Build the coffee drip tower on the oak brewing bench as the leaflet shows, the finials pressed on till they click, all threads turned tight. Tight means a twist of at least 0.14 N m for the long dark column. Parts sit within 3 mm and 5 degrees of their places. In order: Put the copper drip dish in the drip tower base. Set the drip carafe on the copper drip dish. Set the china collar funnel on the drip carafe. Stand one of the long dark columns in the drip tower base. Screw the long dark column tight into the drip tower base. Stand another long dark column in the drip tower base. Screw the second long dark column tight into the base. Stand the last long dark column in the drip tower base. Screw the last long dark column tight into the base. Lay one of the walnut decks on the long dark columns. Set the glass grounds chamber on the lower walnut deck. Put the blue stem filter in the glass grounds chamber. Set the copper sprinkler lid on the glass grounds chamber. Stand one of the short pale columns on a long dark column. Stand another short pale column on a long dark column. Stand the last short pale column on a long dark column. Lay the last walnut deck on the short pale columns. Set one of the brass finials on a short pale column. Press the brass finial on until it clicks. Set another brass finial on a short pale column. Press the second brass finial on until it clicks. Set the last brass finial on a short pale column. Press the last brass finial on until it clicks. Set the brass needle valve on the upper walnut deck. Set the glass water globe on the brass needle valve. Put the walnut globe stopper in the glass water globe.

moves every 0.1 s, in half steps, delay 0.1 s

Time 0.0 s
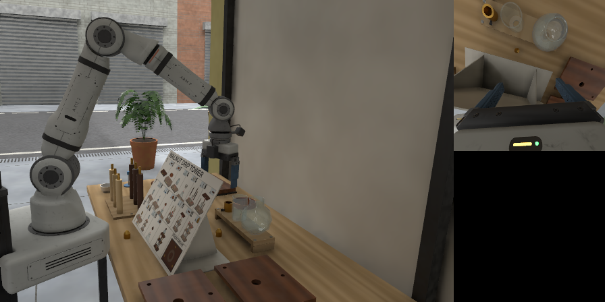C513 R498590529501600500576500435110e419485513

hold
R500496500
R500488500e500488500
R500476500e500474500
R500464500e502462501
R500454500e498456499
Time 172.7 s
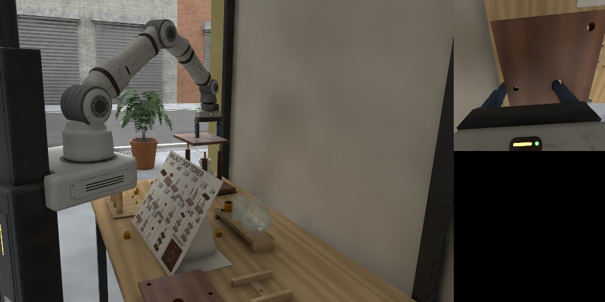C513 R482584666501600499412501452094e441475597

R493538522
R500520504
hold
R500498500
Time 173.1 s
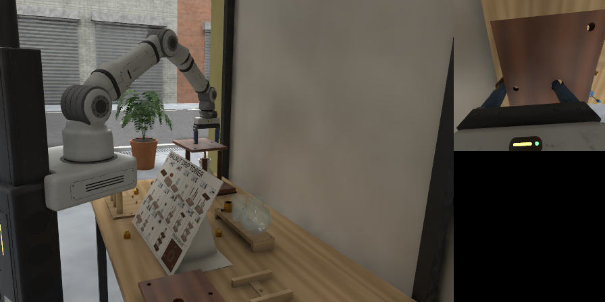C513 R480591671501600500412501452094e441483603

hold
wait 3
R507498504
R513498513
R523498524
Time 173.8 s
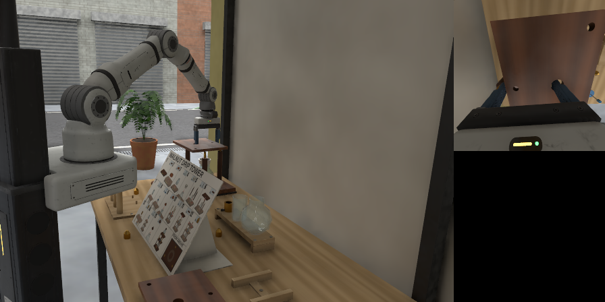C513 R481591672501600500412501452094e441483603

R531496533
R536496537
R534498536
R524504526
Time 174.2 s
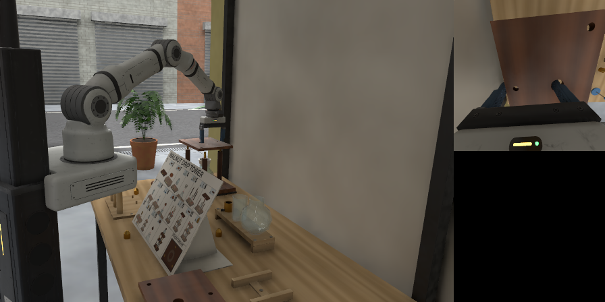C513 R488591679501600500412501452094e444491606

R514508516
R506506506
hold
hold
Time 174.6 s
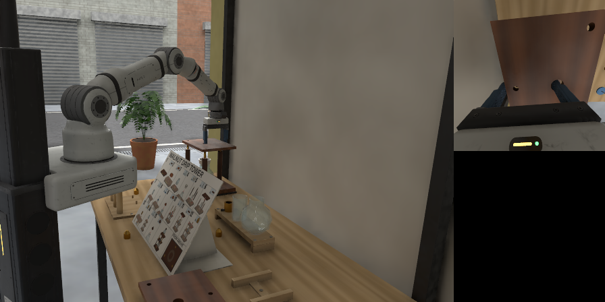C513 R491592682501600500412501452094e446498608

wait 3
R498500499
R498506499
R498510499
R500508500
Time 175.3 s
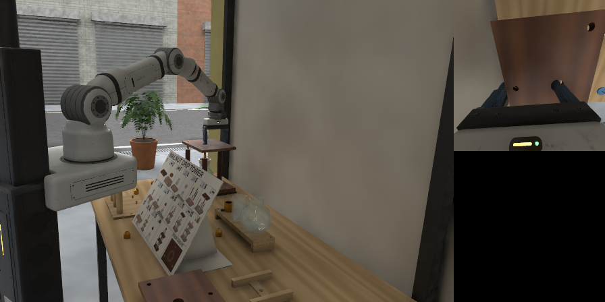C513 R490593682501600500412501452094e446498608

R500508500
R500508500
R498508499
R498508499
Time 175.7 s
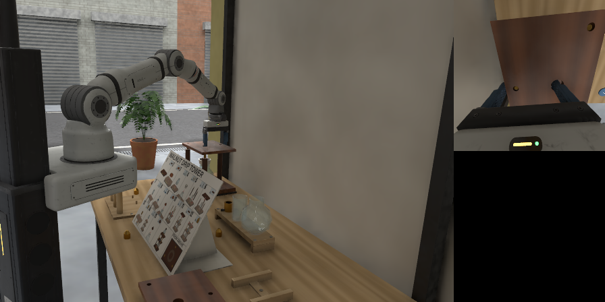C513 R490596682501600500412501452094e446500608

R498508499
R500508500
R500508500
R501508498
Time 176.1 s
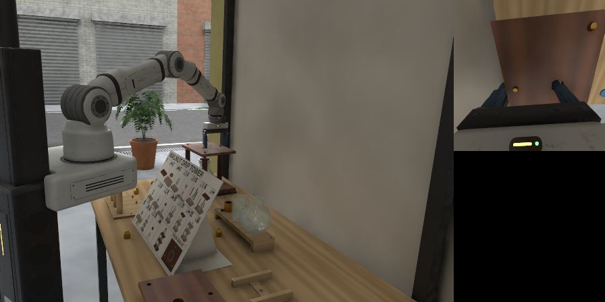C513 R490598682501600500412501452094e447501609

R499508497
R499508497
R498508499
R500508500
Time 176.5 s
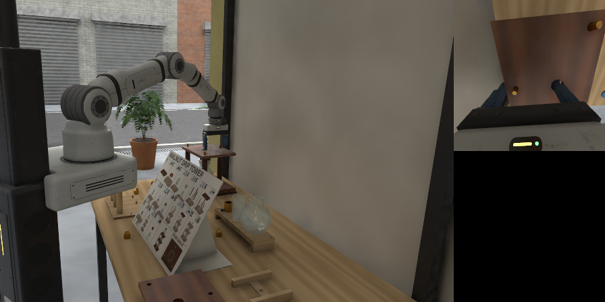C513 R490600682501600500412501452094e447502609

hold
R500498500500500500500
hold
hold
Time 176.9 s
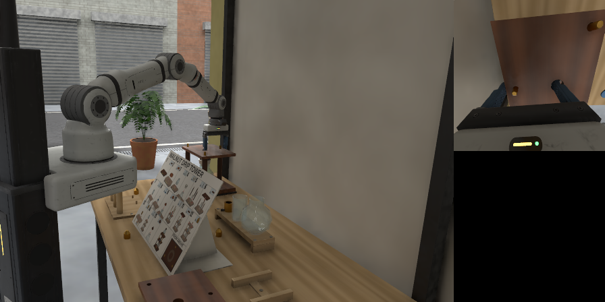C513 R490600682500600500412500452094e447503609

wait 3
R498500499500500500510
R498500499501500498506
hold
hold
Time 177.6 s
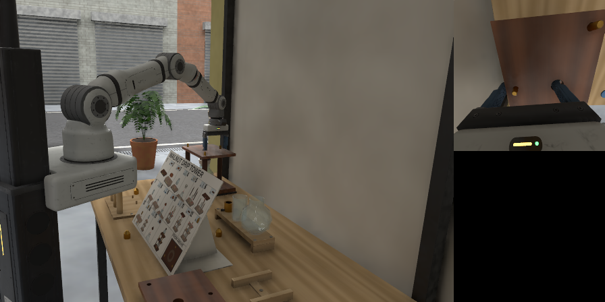C513 R490600682501600501413501452103e447502609

hold
hold
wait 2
R501482498
R501460498
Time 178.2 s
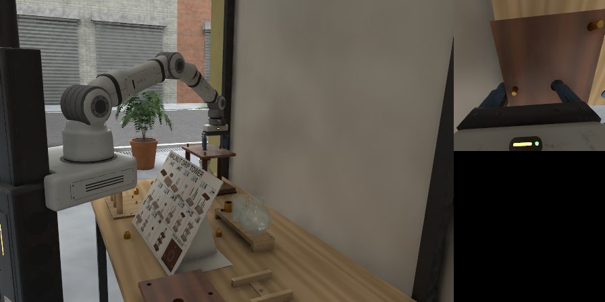C513 R490599682501600501413501452100e447501609

R501430494
R502414485499498502500
R510414461500494500500
R514432431500492500500
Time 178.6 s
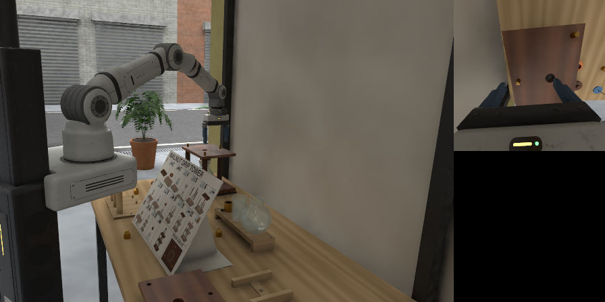C513 R491584678501600501413501450100e446490604

R520464407500488500500
R523494394497486501478
R524516393497484501500
R523520394500484500500
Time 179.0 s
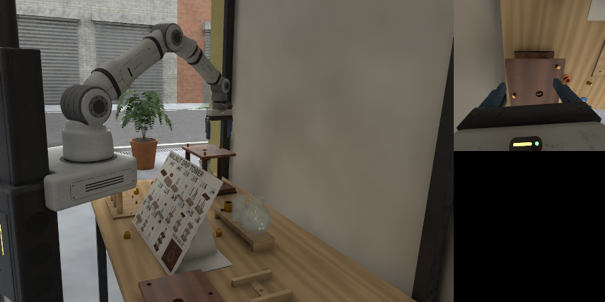C513 R495580661501600500418501443100e447478596

R523520392500482500500
R523522392500482500500
R524524393497482501500
R524522393497480501500
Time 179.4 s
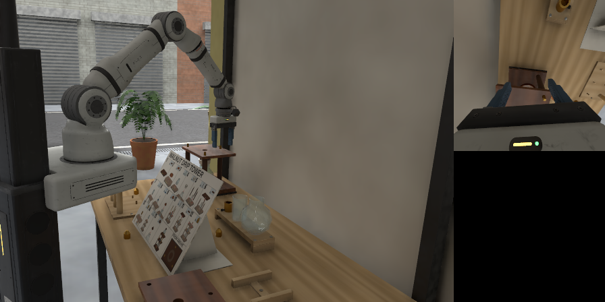C513 R500585639501600501426501433078e450470585

R524520393500480500500
R524522393500480500500
R523522394500480500500
R523524394497480501500
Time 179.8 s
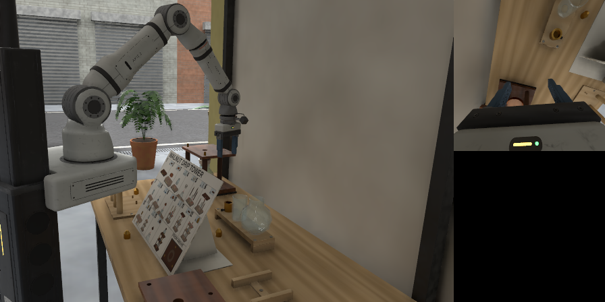C513 R505590614501600501437501422078e455464573

R522522393497482501500
R524522393500482500500
R524522393500482500500
R524522393500482500500
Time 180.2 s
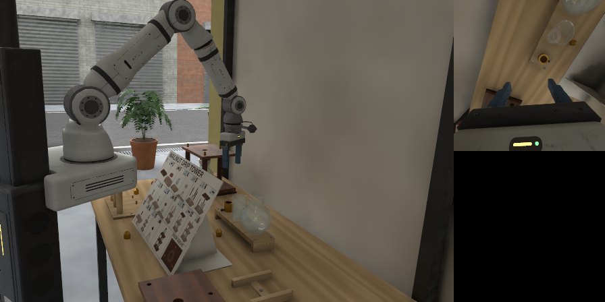C513 R510595592500600501448501414078e461463563

R523522394498484499500
R522524396498486499500
R519530408498488499500
R516538425499490502500
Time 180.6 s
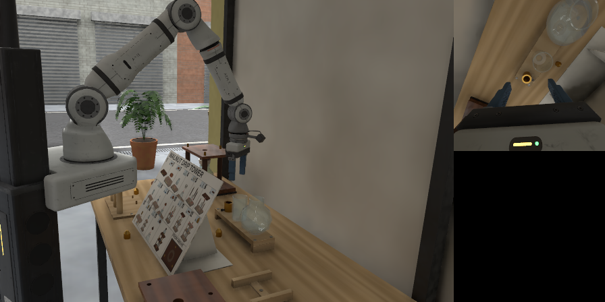C513 R514599573501600500457500410078e465463555

R511536448500494500500
R507528466500496500500
R502514485
hold
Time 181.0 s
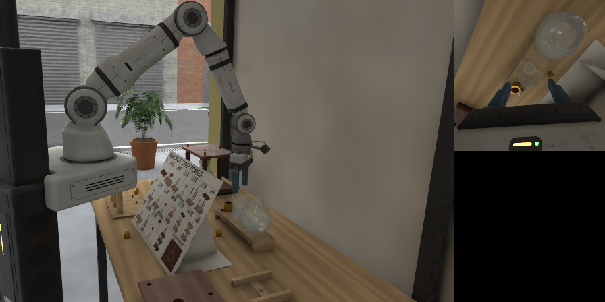C513 R516606563500600500461500408078e471468549

hold
hold
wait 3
R503514499
R503532499
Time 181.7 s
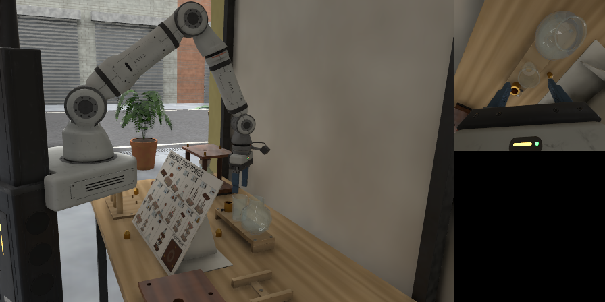C513 R516606563500600500461500408078e472468549

R502554501
R502564501
R500560500
R500544500
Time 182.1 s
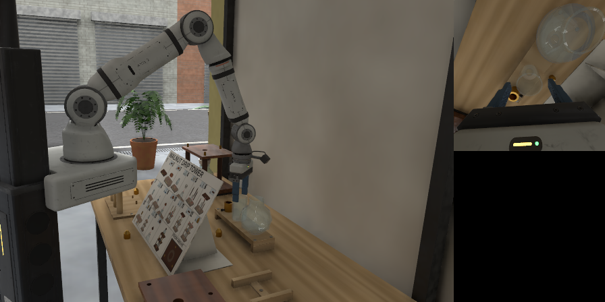C513 R517616563500600500461500408078e476475551

R500522500
hold
hold
R498500499500500500469
hold
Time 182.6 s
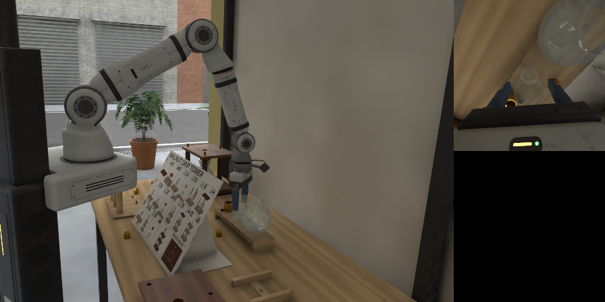C513 R517622563500600500461500408078e479479552

hold
hold
hold
hold
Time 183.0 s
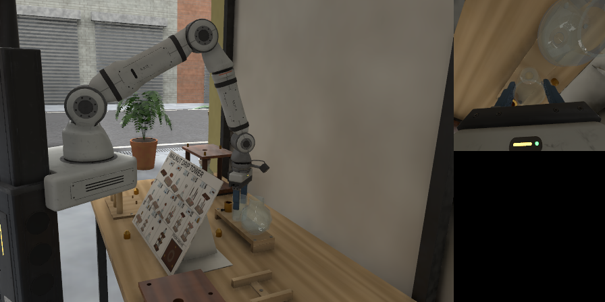C513 R517622563500600500461500408056e479479552

hold
hold
R500480500
R501460503
R498430511
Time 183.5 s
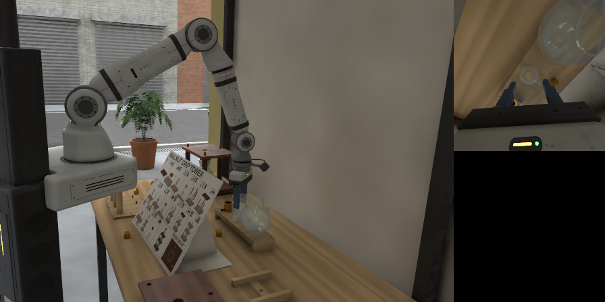C513 R517620563500600500461500408056e479478552

R491416525500496500500
R482418552500490500500
R472434579500484500500
R469448596500480500500
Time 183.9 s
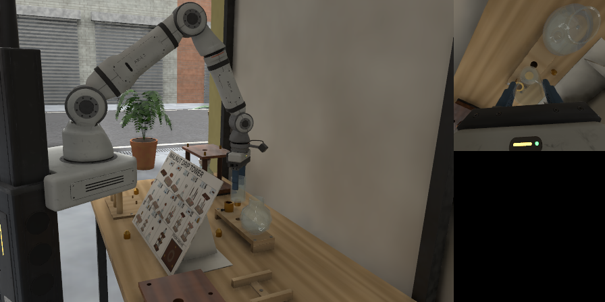C513 R514604571501600500465500406056e470467553

R468454600500478500500
R467456599500478500500
R467456599500476500500
R467458599502474501500
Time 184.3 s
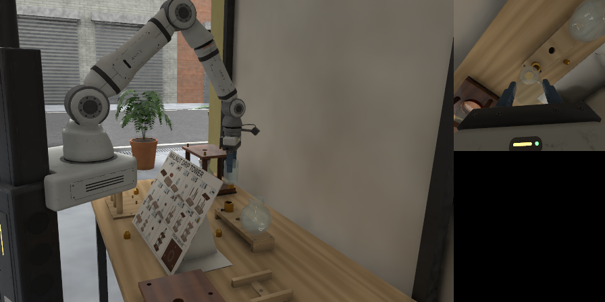C513 R508595591501600500480500402056e460462562

R468458600502472501500
R468456600500472500500
R467456599500472500500
R467456599500472500500
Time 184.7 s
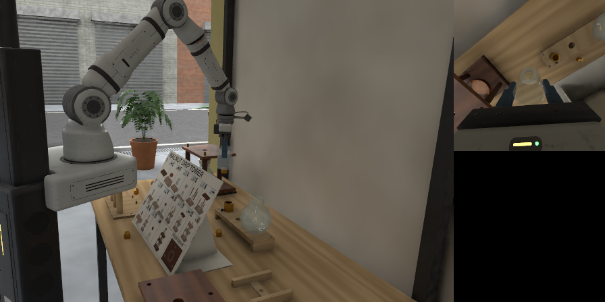C513 R500585615501600499502499400056e450460572

R468458598502472501500
R468458600502472501500
R468458600502472501500
R467458602500472500500
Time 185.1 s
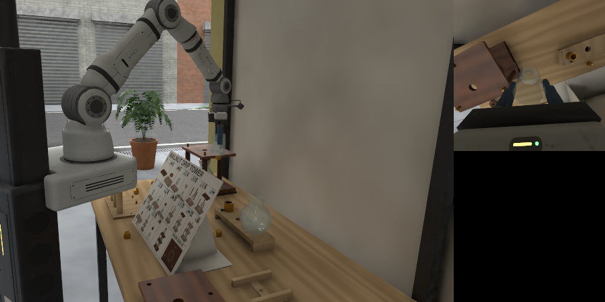C513 R493576635500600500522500402056e444461580

R465458601500474500500
R465458601500474500500
R467462602502474501500
R467476602502476501500
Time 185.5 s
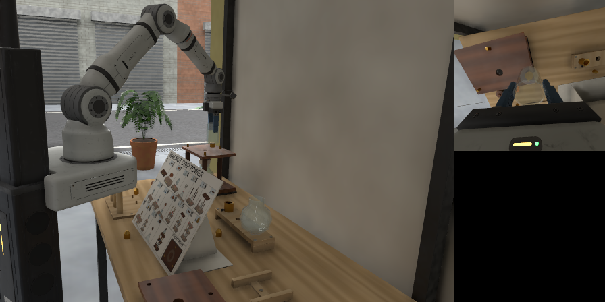C513 R487569653501600499538499407056e441464586

R467494599500480500500
R471524585501484498500
R478546566501488498500
R488550538502492501500
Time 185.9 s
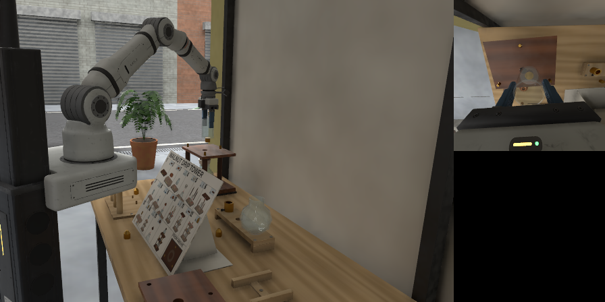C513 R481570672501600500550499413056e438473597

R496538518
R499518506
hold
R498500499
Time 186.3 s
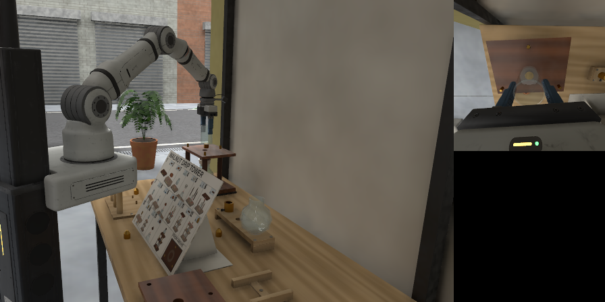C513 R480577676500600500552500415056e439480602

R499500497
hold
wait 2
R498500499
R498502496
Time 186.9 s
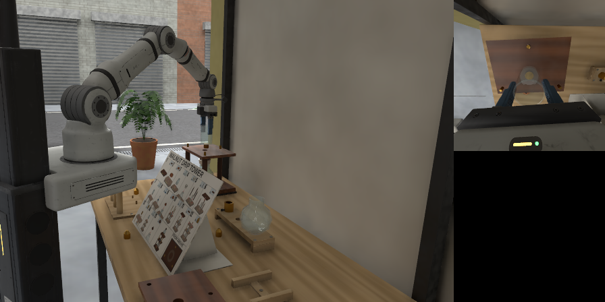C513 R480577676500600500552500415056e439480602

R494504494
R494506494
R494506494
R498508496
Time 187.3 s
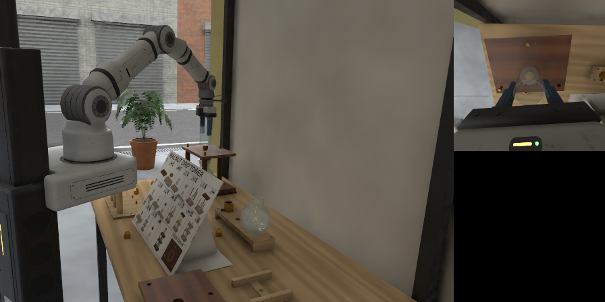C513 R479578675500600500552500415056e439479602

R498508499
R498510499
R498510499
R500510500
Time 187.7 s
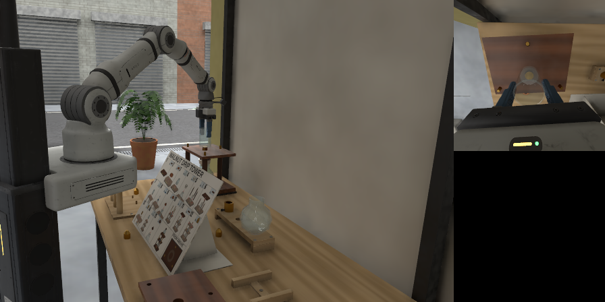C513 R478580675500600500552500415056e439480602

R500508500
R500508500
R501510498
R501510498
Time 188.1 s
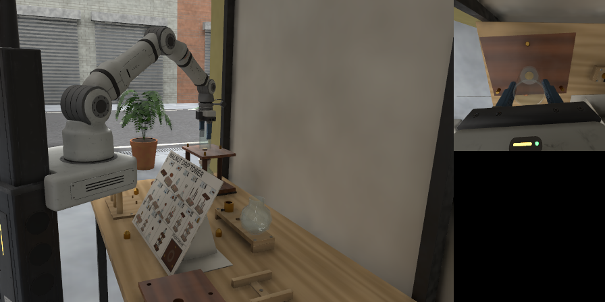C513 R478583675500600500552500415056e439481602

R500510500
R500508500
R500506500
hold
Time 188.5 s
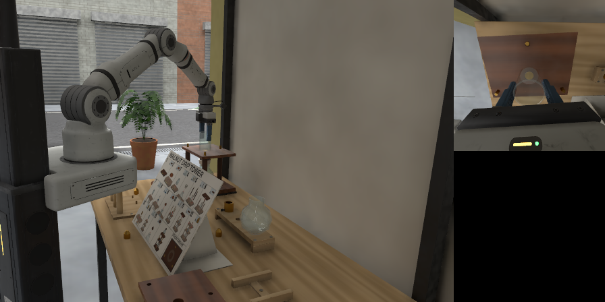C513 R478584675500600500552500415056e439482603

R500498500
hold
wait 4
R500500500500500500516
hold
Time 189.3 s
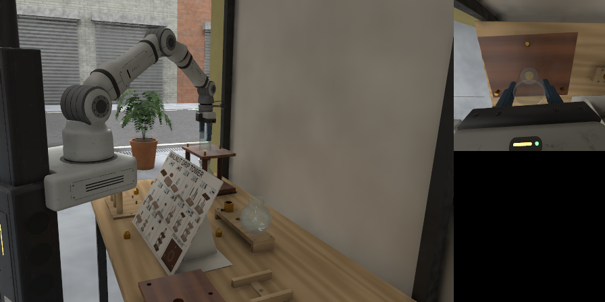C513 R478584675500600500552500415056e439482603

hold
hold
hold
hold
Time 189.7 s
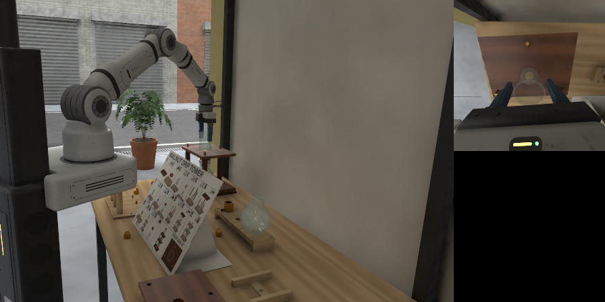C513 R479584675500600500552500415072e439482603

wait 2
R499480497
R498456499
R494424499
R483408501500498500500
R454410502500494500500
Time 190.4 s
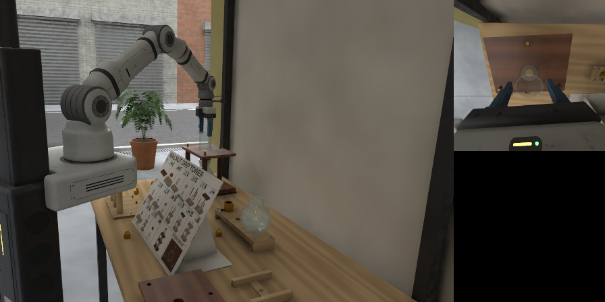C513 R478576675500600500552500415072e438478601

R422432501500488500500
R401478500498484499500
R396518501498482499462
R398552500499482502500
